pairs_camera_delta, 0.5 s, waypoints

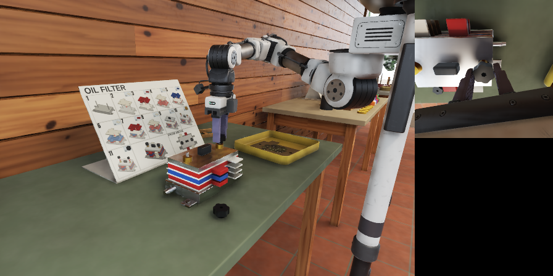R 37 -5 772, -2 96 29, 46 -25 85, 35. Base. Camera 346, 2 -96 -29

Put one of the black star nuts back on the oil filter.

position x=+0 y=+1 z=+0 rotation rx=-1.0 ry=+55.7 rz=+16.8 grip=+10
